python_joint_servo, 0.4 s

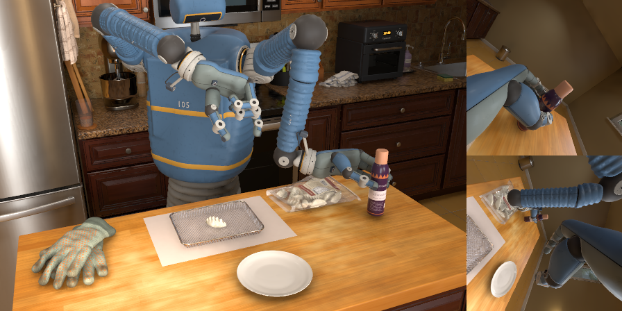R joints 121 -16 66 61 -8 -32 -110, 610 470 338, 51 51 -69, -71 71 0, 43, tips 26 27 198, 27 122 200, 11 70 120, -19 64 106. L joints 126 37 -16 127 -118 -90 -94, 334 824 124, 43 87 -24, 90 -44 0, 43, tips 27 -38 198, 37 -107 199, 7 -108 199, -22 -107 193. Torso joints 327. Camera 1770 990 788, -84 -39 -38, -42 91 -2
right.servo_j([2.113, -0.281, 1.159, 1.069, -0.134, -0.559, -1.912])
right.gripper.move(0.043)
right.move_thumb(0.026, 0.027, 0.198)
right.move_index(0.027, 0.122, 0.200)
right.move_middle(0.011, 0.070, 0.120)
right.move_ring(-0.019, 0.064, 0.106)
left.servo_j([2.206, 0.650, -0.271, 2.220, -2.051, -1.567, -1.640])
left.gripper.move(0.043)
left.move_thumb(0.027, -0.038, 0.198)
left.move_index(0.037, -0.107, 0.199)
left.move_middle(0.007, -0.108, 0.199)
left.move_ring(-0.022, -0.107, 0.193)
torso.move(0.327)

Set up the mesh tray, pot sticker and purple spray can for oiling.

right.servo_j([2.112, -0.280, 1.158, 1.070, -0.134, -0.558, -1.913])
right.move_index(0.026, 0.122, 0.200)
right.move_middle(0.010, 0.070, 0.120)
right.move_ring(-0.019, 0.064, 0.107)
left.servo_j([2.279, 0.551, -0.190, 2.307, -2.003, -1.618, -1.678])
left.gripper.move(0.028)
left.move_thumb(0.028, -0.076, 0.187)
left.move_index(0.037, -0.085, 0.193)
left.move_middle(0.008, -0.097, 0.195)
left.move_ring(-0.022, -0.101, 0.192)
